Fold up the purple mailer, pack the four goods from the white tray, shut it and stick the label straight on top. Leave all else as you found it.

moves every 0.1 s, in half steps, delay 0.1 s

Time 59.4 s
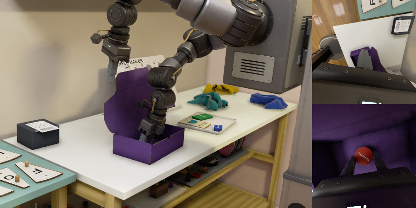C515 R495645624472595517552500585051e542544655 L465572576486599509449485585000e461482515

hold
R500498500500500500512
hold
hold
hold
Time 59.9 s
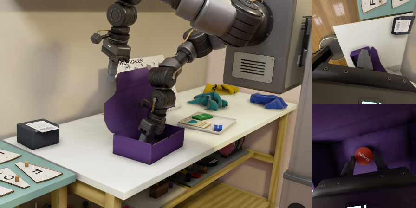C515 R495644624472595517552500585063e542543656 L465572576486599509449485585000e461482515

R500494500
R500456500
R500412500
R500384500
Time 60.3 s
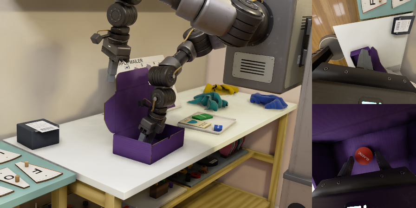C515 R495642624472595517552500585063e542542656 L465572576486599509449485585000e461482515

R504386505500498500500
R520406527500490500500
R539434556500482497500
R555466582500474497500
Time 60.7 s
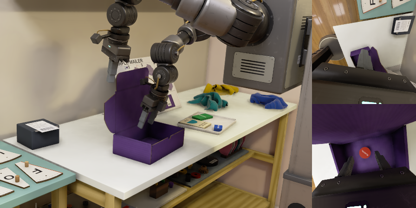C515 R496620626471594516550501587063e541527663 L465572576486599509449485585000e461482515

R564486595499470496500
R569498599499468496500
R568500597500470497500e590484599
R566500596500468497500
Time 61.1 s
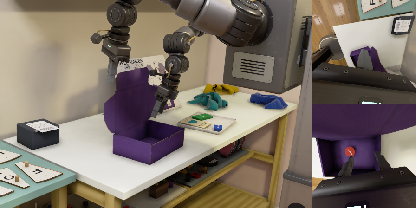C515 R509616646471595510530500595063e559521689 L465572577486599509449485585000e461482515

R566500596500468497500
R566502596500468497500
R566502598500468497503
R565502600500468497500
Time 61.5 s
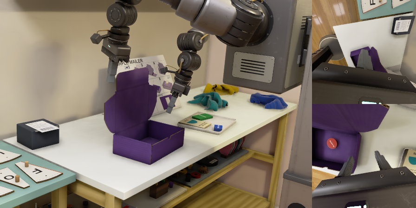C515 R520616662471595504511499599063e575520702 L465572576486599509449485585000e461482515

R562502599500468497500e608484548
R559502602500468497500
R557502603500468497500
R559504602500468497500
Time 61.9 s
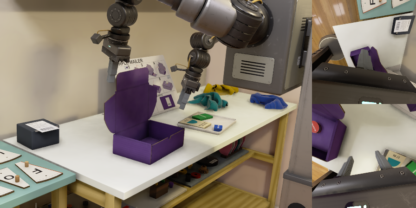C515 R532617682472596498490499599066e596518712 L465572576486599509449485585000e462483515

R559506602500468497500
R559506602502468496500
R556504602502468496500e545486507
R557504603500468497500e541494505
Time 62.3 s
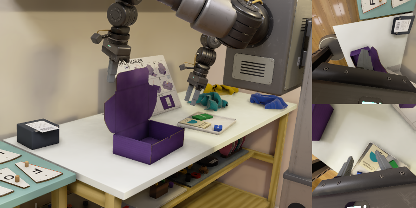C515 R545618705476597492466499594066e615516716 L466572576485599509449485585000e461482515

R556504602500468497500e532504504
R560506604500468497500
R557508603500468497500
R554524596502470496500e492524496
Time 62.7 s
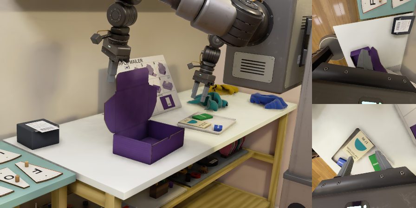C515 R556619726480597487446500584066e619516716 L465572576486599509449485585000e461482515

R546548584503474497500e473538499
R531580553502482499500e464558494
R513596525
R504572505
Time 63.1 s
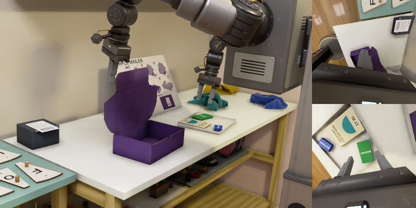C515 R564627740483597485434500575066e615523716 L466572576485599509449485585000e461482515

hold
hold
hold
hold
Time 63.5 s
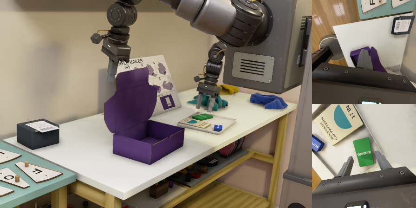C515 R564636740483597484434500575066e612529714 L465572576486599509449485585000e461482515

R502520499
R503538497500500500497
R503546497
R500538500500500500497
